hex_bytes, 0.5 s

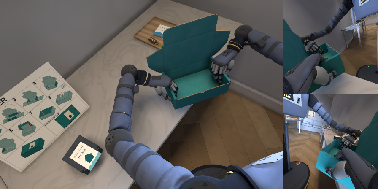R 279 713 502, -9 84 -53, -86 -34 -39, 2, tips 20 36 124, 18 55 126, 3 52 125, -12 49 121, -27 50 109. L 42 721 431, 39 87 -30, -92 36 -15, 3, tips 22 -41 122, 21 -60 125, 4 -58 124, -12 -59 120, -29 -60 110. Base. Camera 811, -11 84 53, 99 13 0

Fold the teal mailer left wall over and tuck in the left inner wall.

800800800800800800FFF8008008008008008008008008008008008008008008007FF7F3806800800800FFF8008008008008008008008008008008008008008008007FE800421
